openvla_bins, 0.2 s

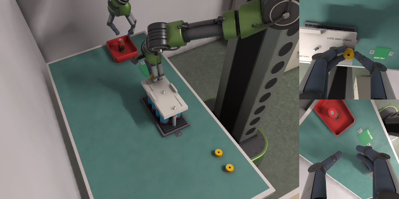R -111 -286 1109, 6 64 77, 99 5 -12, 34, tips 0 -26 145, 12 25 147, -12 25 147. L 15 -93 1024, 7 65 75, -43 -66 61, 18, tips 0 18 145, 12 -17 147, -12 -15 146. Base. Camera 1557, -6 -64 -76

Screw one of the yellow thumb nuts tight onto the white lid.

128 128 128 128 128 128 68 128 128 128 128 128 128 128 128 128 129 128 128 134 184 195 5 128 128 128 128 128 128 128 128 128 128 128 128
